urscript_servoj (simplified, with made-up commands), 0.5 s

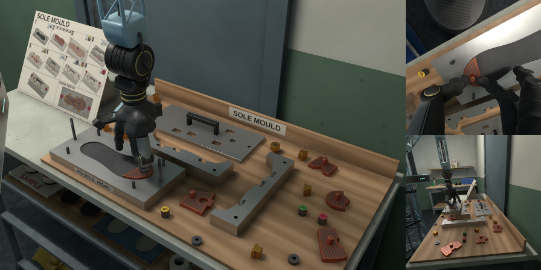R joints -31 43 0 134 -5 3 -59, 435 233 82, 0 0 -100, -11 99 0, 15, tips 0 -21 175, 30 94 176, 0 17 177, -30 96 176. Torso joints 680. Base. Camera 314 -640 729, 26 79 -55, 95 -32 0
servoj([-0.5497, 0.7474, 0.0070, 2.3356, -0.0955, 0.0585, -1.0304])
rq_move(231)
set_thumb([0.000, -0.021, 0.175])
set_index([0.030, 0.094, 0.176])
set_middle([0.000, 0.017, 0.177])
set_ring([-0.030, 0.096, 0.176])
set_torso([0.680])
set_base([0.000, 0.000, 0.0000])

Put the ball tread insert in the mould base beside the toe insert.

servoj([-0.4201, 0.5989, 0.0161, 2.3287, -0.0109, 0.2142, -1.1204])
rq_move(198)
set_thumb([0.000, -0.030, 0.176])
set_index([0.030, 0.124, 0.158])
set_middle([0.000, 0.028, 0.178])
set_ring([-0.030, 0.124, 0.158])
set_base([0.000, 0.000, -0.0002])
